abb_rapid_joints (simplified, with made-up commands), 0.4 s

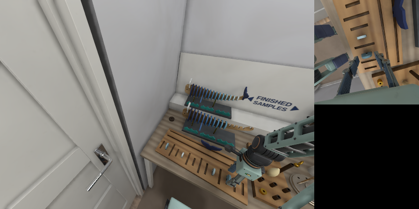R joints 25 17 12 140 -9 23 -91, 329 -77 74, 0 0 -100, 100 -9 0, 58. Torso joints 354. Base. Camera -4 173 700, 69 34 -64, 44 -90 0
MoveAbsJ [25.1,17.5,11.6,139.7,-8.9,23.4,-91.0], v10, fine, tool0;
g_MoveTo 58.3;
Set_torso [353.7];
Set_base [0.0,0.0,0.0];

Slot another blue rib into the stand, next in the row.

MoveAbsJ [22.7,23.8,8.7,139.6,-12.1,17.2,-88.2], v100, fine, tool0;
g_MoveTo 36.3;
Set_base [-0.1,0.0,0.0];
